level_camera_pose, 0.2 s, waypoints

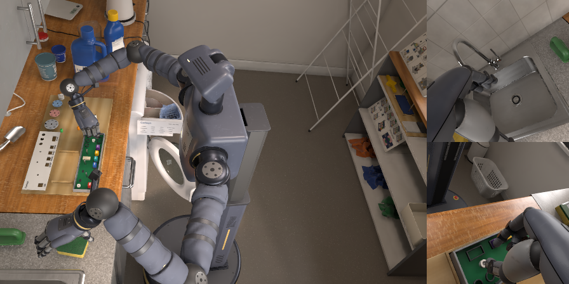R -331 1357 1150, 8 100 -1, 65 -6 -76, 10, tips 15 29 124, 15 65 126, 6 44 74, -10 40 66, -22 39 60. L -253 1029 496, 0 100 0, 99 0 17, 96, tips 15 12 123, 21 -106 124, 4 -106 125, -13 -107 122, -28 -104 102. Base. Camera 1431, 10 76 65, 99 -13 0
R417839537508600499565494424010t500500500i500500500m500500500r500500500l500500500 L437757374500600500599500517096t500500500i500500500m500500500r500500500l500500500 B500500500

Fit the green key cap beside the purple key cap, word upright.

R416839540507600499541496409010m500500499
